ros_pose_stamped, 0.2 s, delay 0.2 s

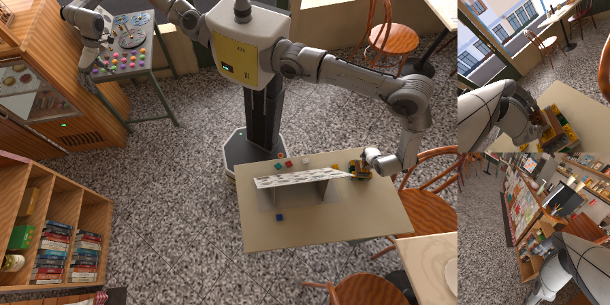R 503 -439 555, 0 0 -100, 100 0 0, 104, tips 9 -10 133, 25 112 135, 6 113 135, -11 113 131. L 15 679 121, -1 0 -100, 87 49 0, 26, tips 15 -29 134, 26 -71 135, 7 -71 135, -11 -47 60. Base. Camera 750 503 1268, -32 -34 -88, -57 81 -11
right_pose: {position: {x: 0.5026, y: -0.4390, z: 0.5547}, orientation: {x: -0.706, y: -0.708, z: -0.001, w: 0.000}}
right_gripper: {position: 0.1037}
right_thumb: {thumb_x: 0.0088, thumb_y: -0.0100, thumb_z: 0.1331}
right_index: {index_x: 0.0249, index_y: 0.1123, index_z: 0.1349}
right_middle: {middle_x: 0.0065, middle_y: 0.1127, middle_z: 0.1353}
right_ring: {ring_x: -0.0114, ring_y: 0.1131, ring_z: 0.1313}
left_pose: {position: {x: 0.0153, y: 0.6787, z: 0.1209}, orientation: {x: -0.504, y: -0.864, z: -0.001, w: 0.003}}
left_gripper: {position: 0.0263}
left_thumb: {thumb_x: 0.0150, thumb_y: -0.0285, thumb_z: 0.1336}
left_index: {index_x: 0.0257, index_y: -0.0710, index_z: 0.1348}
left_middle: {middle_x: 0.0070, middle_y: -0.0710, middle_z: 0.1348}
left_ring: {ring_x: -0.0108, ring_y: -0.0471, ring_z: 0.0602}
base: {forward: 0.0000, left: 0.0000, turn_left: 0.000}

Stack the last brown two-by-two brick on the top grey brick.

right_pose: {position: {x: 0.5026, y: -0.4376, z: 0.5555}, orientation: {x: -0.706, y: -0.708, z: -0.001, w: 0.000}}
right_middle: {middle_x: 0.0065, middle_y: 0.1127, middle_z: 0.1354}
left_pose: {position: {x: 0.0161, y: 0.6782, z: 0.1201}, orientation: {x: -0.505, y: -0.863, z: 0.001, w: 0.002}}
left_gripper: {position: 0.0305}
left_thumb: {thumb_x: 0.0147, thumb_y: -0.0259, thumb_z: 0.1331}
left_index: {index_x: 0.0260, index_y: -0.0746, index_z: 0.1349}
left_middle: {middle_x: 0.0068, middle_y: -0.0745, middle_z: 0.1351}
left_ring: {ring_x: -0.0108, ring_y: -0.0472, ring_z: 0.0602}
base: {forward: 0.0000, left: -0.0001, turn_left: 0.000}
